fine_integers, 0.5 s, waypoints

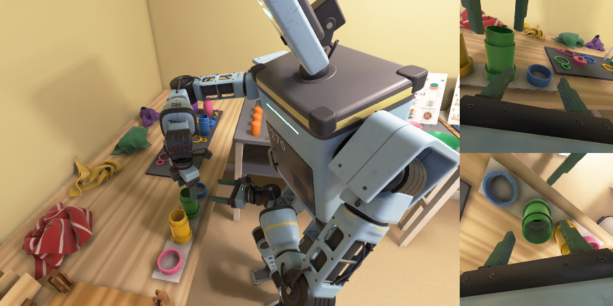R 405 -100 127, 0 1 -100, -33 94 1, 78. L 294 -116 75, 78 -60 -17, -61 -79 0, 80. Base. Camera 445 464 718, -26 -75 -61, -95 32 1
40461,-10011,12688,-5329,30925,91,7812,29437,-11610,7489,20182,-6891,16989,8000,0,0,0

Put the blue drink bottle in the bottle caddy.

37635,-17894,15547,-5322,30963,75,7811,29418,-11625,7445,20197,-6896,16973,8000,-12,23,-1
